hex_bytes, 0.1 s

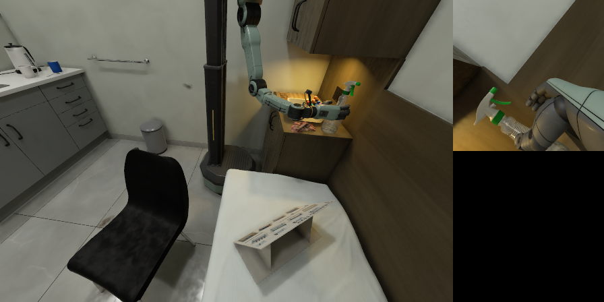R 629 354 884, 74 1 68, 68 -1 -74, 65, tips 19 14 149, 27 98 150, 5 98 150, -16 99 146. Base. Camera 1375, 2 62 78, 100 -3 0

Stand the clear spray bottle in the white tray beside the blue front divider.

80280887980380580A6E9800800800800800800800800800800800800800800800
